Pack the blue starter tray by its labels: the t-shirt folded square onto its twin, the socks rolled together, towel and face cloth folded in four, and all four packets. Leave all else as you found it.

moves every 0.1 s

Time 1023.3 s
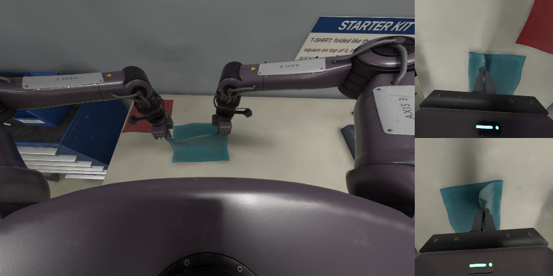C563 R511643328495600492508492401005e578546311 L453643323509599492493508599003e389548293 E500563

R500514520498500500500e484504506 L500514519497499500500
R500516519498499500500 L500516519497499500500
R500517519497499500500 L500517518498499500500
R500518518497499500500 L499518517498500501500
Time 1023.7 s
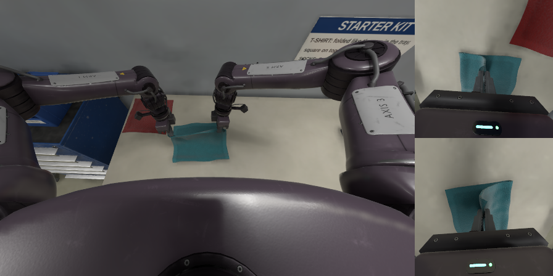C563 R510651339495599487509487401005e570549313 L452651333509599488492513599003e394551298 E500563

R500518518498499500500 L500518517497500500500
R500518517498500500500 L500518516498499500500
R500518517498500500500 L500518516499499500500
R500520515 L499519515499500501500
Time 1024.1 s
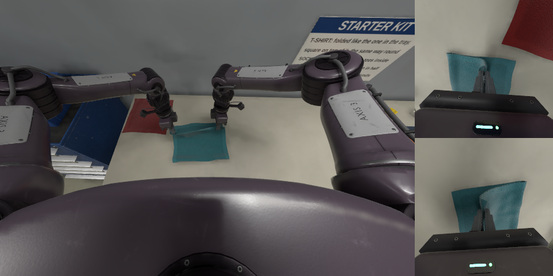C563 R510660347495598483510483402005e561555314 L452660341509598484491517598003e402556303 E500563

R500521515499499500500 L499520515498500500500
R501521515 L500521514
R501520514499500500500 L500520513499499500500
R501517510499500500500 L500516510499499501500
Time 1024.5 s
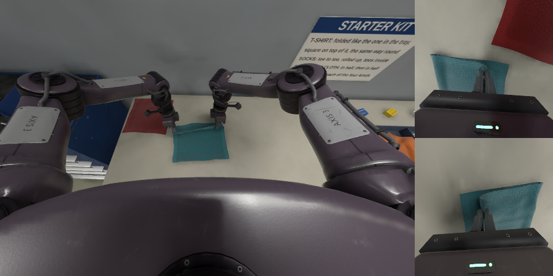C563 R510669354496598481510482402005e550562313 L451669347509598482491519598003e410561306 E500563

R500511506499499500500 L500512506
R500505502 L501506502
L501501499500500500500
hold
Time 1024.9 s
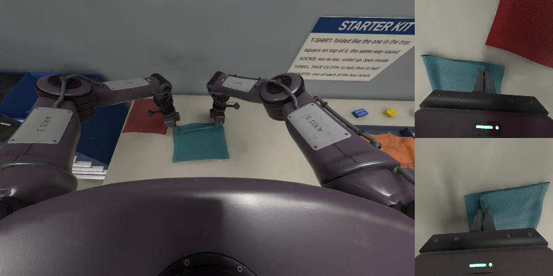C563 R509673356496598480511481403005e544566312 L451673349509598481490520598003e414564307 E500563

R502498497
L500499499
R502500499 L500500500
R502501500 L500502501499500501500
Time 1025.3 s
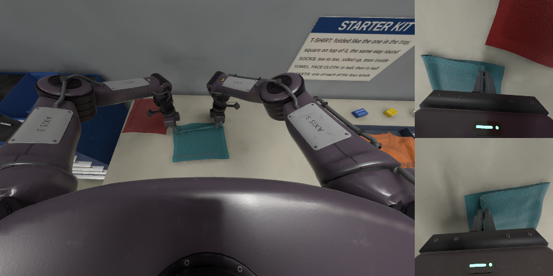C563 R509673357496598480511481402005e543566312 L451673350509598481490520598003e414564308 E500563

R502503500 L499503503
R502504501 L499504503500500501500
R502503500 L499503502
R502501500 L499502502500500502500
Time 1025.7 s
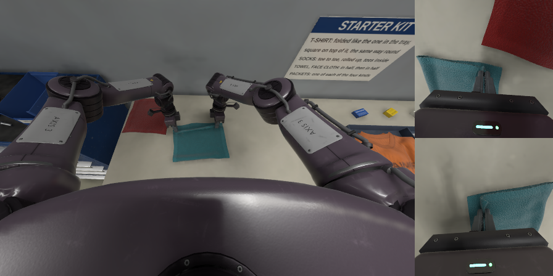C563 R509675358496598480511481403005e539569311 L451675351508598480490520597003e418565308 E500563

L500501500
hold
hold
hold
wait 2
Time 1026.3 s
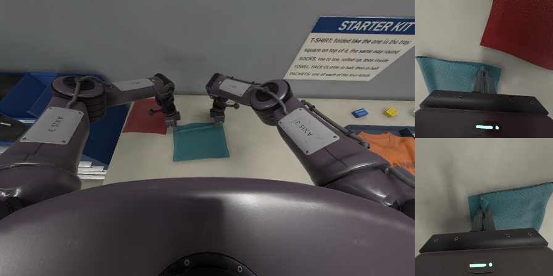C563 R509675359496598480511481402005e538569310 L451675352506598480490520597003e419566309 E500563

R503498496
R504498495 L500499498
R503498495
R502498495
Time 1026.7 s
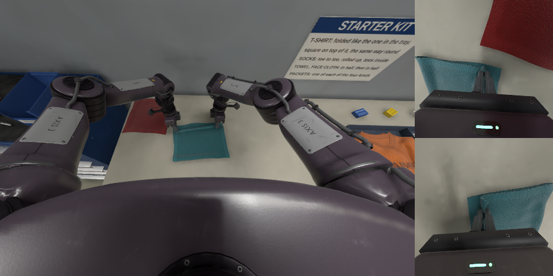C563 R510675358496598480511481402005e540569311 L451675352507598480490520597003e419566309 E500563

hold
hold
R502498498500500500510 L500499499500500500510
R502499499500500500515 L500499500500500500516
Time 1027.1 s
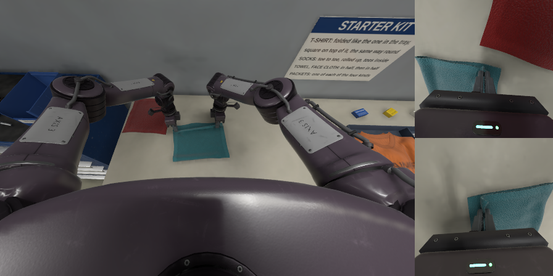C563 R510675358496598480511481402005e540568311 L451675352507598480490520597003e419566309 E500563

R502499500 L500498501
R502498501501500500529 L500498503501500500525
R501498502505500500500 L500498505506500500500
R502498503509500500513 L501498506510500500509
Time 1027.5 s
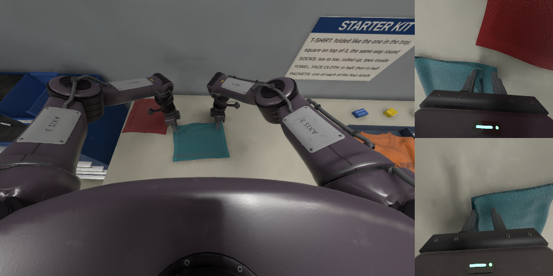C563 R510675360496599485511486402040e541568311 L450675354507599486490515598041e418565308 E500563

R502497503510500500500 L501497504510500501500
R501496503508501501500 L501497503508500501500
R500497501505501501500 L501498502
hold
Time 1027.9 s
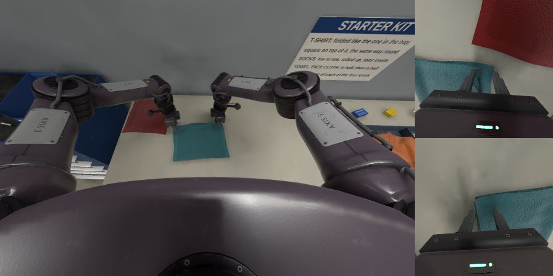C563 R510674362495600495510496401042e551565313 L450674356506600495490506599042e412564307 E500563

hold
hold
hold
L501498498501500500500
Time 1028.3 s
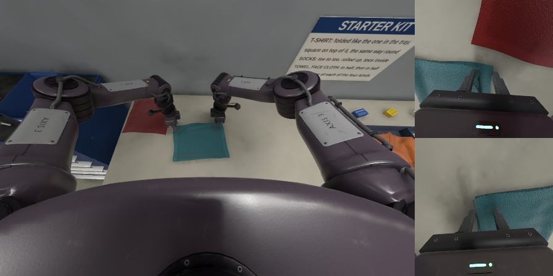C563 R510674362495600495510496401042e551565313 L450674356506600495490506599042e413564307 E500563

R501499499
L500499499
hold
hold
R500499498
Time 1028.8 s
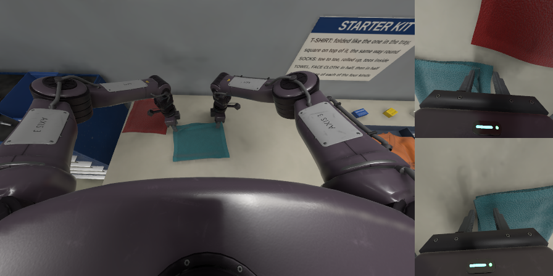C563 R510674362495600495510496401042e551565313 L450674356506600496490505599042e412564306 E500563

hold
R501497498 L501498499
R501495498 L501496501
R501491499 L501492502
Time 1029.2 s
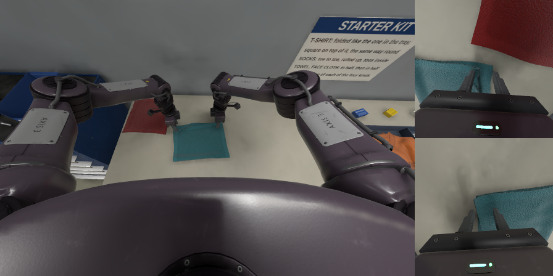C563 R510673362495600495510496401042e551565313 L450674357506600496490505599042e412564307 E500563

R501487498 L500490502
R502485498 L500489501
R502485498 L500488499
R502486497 L500487498
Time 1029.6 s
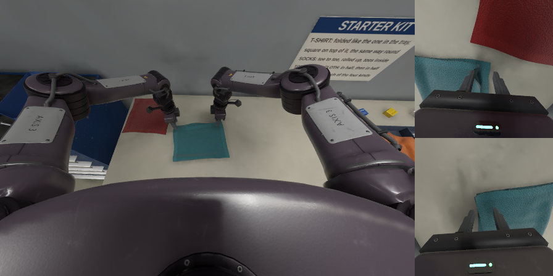C563 R510667362495600495510496401042e554561314 L450669358506600496490505599042e411561307 E500563

R503486496 L500487498
R504485495 L501488497
R506486494 L501488496
R506488494 L501488496
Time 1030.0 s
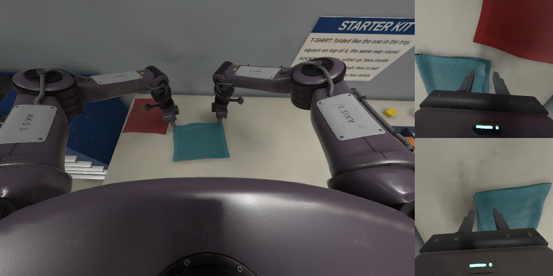C563 R511662361495600495510496401042e559557314 L450664357506600496490505599042e409559306 E500563

R504491495 L501490496
R502494496 L500495496
L500498498
L500499499
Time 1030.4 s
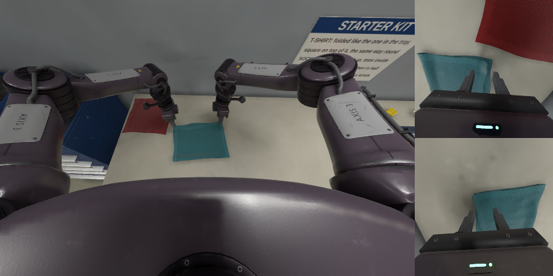C563 R512659360495600495510496401042e561555314 L450662356506600496490505599042e408557306 E500563

R501499499
hold
hold
R502498494501496500500 L500502498
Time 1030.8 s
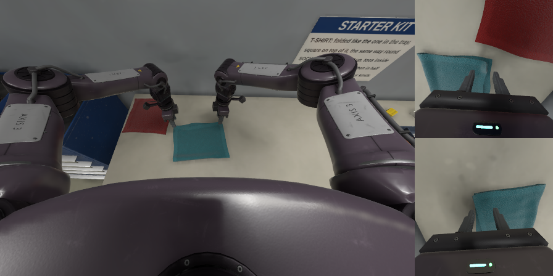C563 R512659360495600495511496401042e561555314 L450662356506600496490505599042e408557306 E500563

R504497489503492500500 L501505498501500500500
R506497485504489500500 L501509498502500501500
R506496481505487501500 L501511498503500501500
R506496480506485501500 L501511498504500501500
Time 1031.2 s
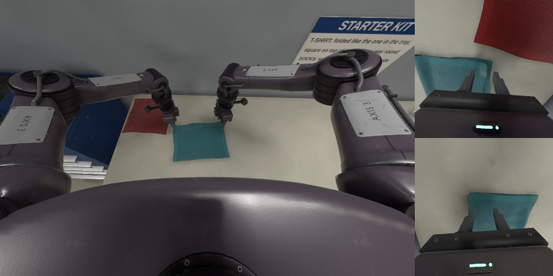C563 R514658353495600501528503404042e569553313 L450666356505600499490502599042e408559305 E500563

R506496480506484500500 L501510498504500501500
R505497481505485500500e513491497 L501510498503500501500
R504497482505485501500 L500510498503500501500e504503502
R504498482505485501500 L500508499503500501500e504502501
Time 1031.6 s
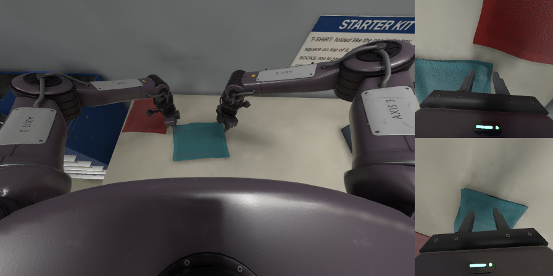C563 R516656347493600507548510413042e577547311 L450670356504600503490497599042e407561305 E500563

R504498483505485500497 L501506499503500501500e503504500
R504499483505484499500 L501507498502500500500e502505500
R503500484505484499500 L500506499
R502500484505485498500 L500505499
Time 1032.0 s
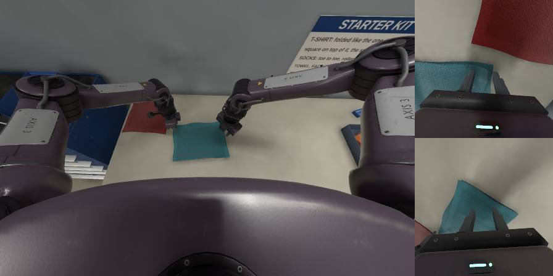C563 R517656339491599514569516429039e582545309 L451673356503600506490494599042e407562305 E500563

R503501485505485498500 L500505499
R503501486504485498500 L500505499
R502502486504485498500 L500504498
R501502489504488498500 L500502498
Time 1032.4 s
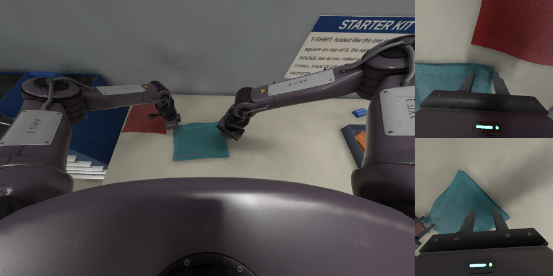C563 R518657333491598518584517448039e583544308 L450676356503600506490495599042e408563305 E500563

R501501492502492498500 L500501499
R500500495501495499500e501504500
hold
hold
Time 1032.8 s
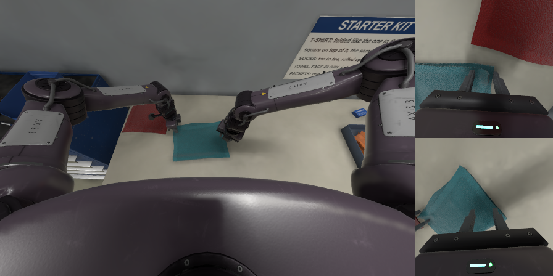C563 R518657332491598520587517454039e584545308 L451676356503600506490495599042e408564305 E500563

hold
R501499499
hold
R500500498501499500500 L500499500
R500500496501496499500 L499500502
R501501492502492498500 L499500504
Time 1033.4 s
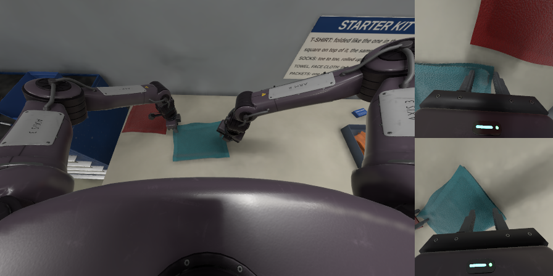C563 R519657331491598520588517456039e584545308 L450676357503600506490495599042e409564305 E500563

R501501490504488497500e504507499 L498500506
R501502489505486497500e506509497 L498500508
R502503489504485497500e505507498 L498500509
R503503489504485496500e506509497 L497499510
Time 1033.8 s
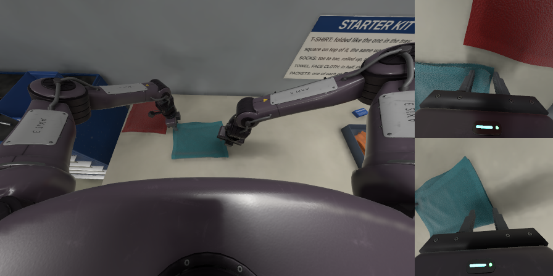C563 R519658327491597524596515475039e586547307 L450676360503600505490495599042e411564307 E500563

R503502490505486496500e507508498 L496498511
R502503490505487496500 L498498508
R501503490505487497500e503504499 L499495507
R500502491504487497500e505509496 L501489506
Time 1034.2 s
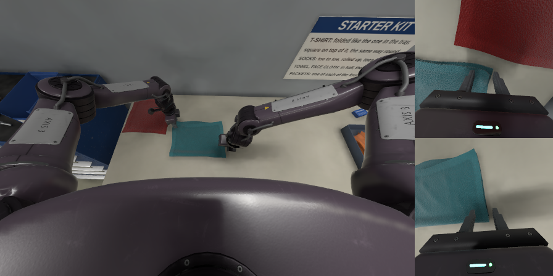C563 R520660323491595529599510497039e588550306 L448676365503600506490495599042e413564307 E500563

R501502492503488496500e505509498 L505481503
R501502493503490497500 L507478501501502501500
R501502494502494498500 L507480499502507501500
R500502494 L508483496502512501500
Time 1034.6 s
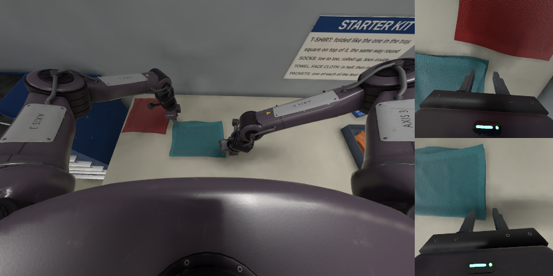C563 R520661320491594532599506512039e589552305 L451667366503600507494493600042e412560308 E500563

R500502495 L509485492502514501500
R500501495 L511487489502515501500
R501501495e503505498 L512488486502515501500
Re505508496 L512490486501513501500
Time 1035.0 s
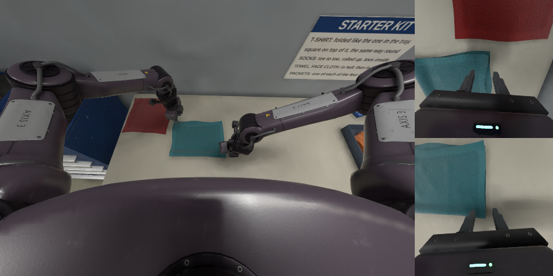C563 R521662318491594532599506512039e590553305 L456662362503599510517490598042e410555307 E500563

R501500498 L510492488501510501500
R501500499e505506497 L507495491501507501500
Re503505498
hold
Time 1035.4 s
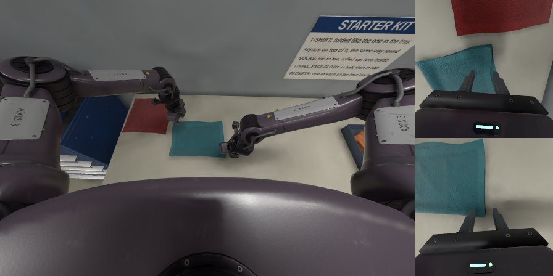C563 R521662318491594532599506512039e591556304 L458660359503599510527489596042e409553307 E500563

hold
L500499499
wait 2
R499500500
hold
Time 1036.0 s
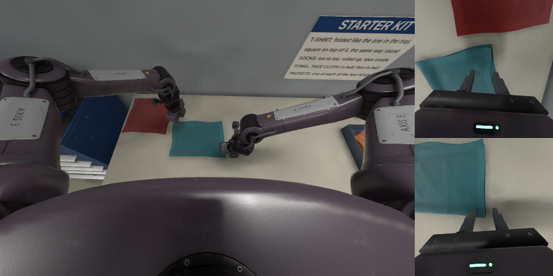C563 R521662318491594532599506512039e591556304 L459660359503599510527489596042e409553307 E500563

hold
hold
R500499499 L505499499501503501500
R499499500 L511499500501507502500
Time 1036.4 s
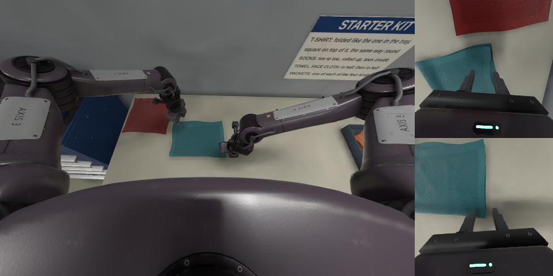C563 R521662318491594532599506512039e591556304 L459660359502599511529489595042e410553308 E500563

R499500501501501501500 L518499500502512503500
R499500501501502501500 L522499501502515503500
R498500500500502501500 L524499500502516504500e525495508
R497500501500502502500 L524499501503516504500
